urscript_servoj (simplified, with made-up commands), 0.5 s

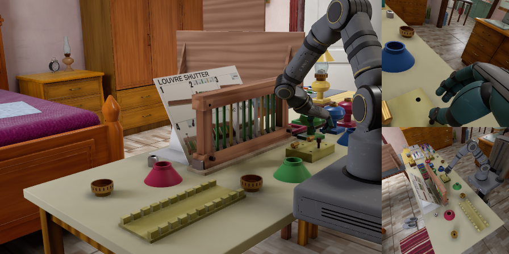R joints 42 32 16 109 117 -66 -3, 352 -318 95, 20 -43 -88, -90 -43 0, 18, tips 12 24 105, 20 55 105, 6 55 105. Torso joints 520. Base. Camera -262 1008 479, 64 -72 -25, -75 -66 -3
servoj([0.7328, 0.5538, 0.2873, 1.9026, 2.0495, -1.1448, -0.0457])
rq_move(197)
set_thumb([0.012, 0.024, 0.105])
set_index([0.020, 0.055, 0.105])
set_middle([0.006, 0.055, 0.105])
set_torso([0.520])
set_base([0.000, 0.000, 0.0000])

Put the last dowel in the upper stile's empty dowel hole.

servoj([0.7294, 0.5912, 0.2790, 1.8993, 2.0359, -1.1264, -0.0215])
rq_move(196)
set_middle([0.005, 0.055, 0.105])
set_base([0.000, 0.000, 0.0002])
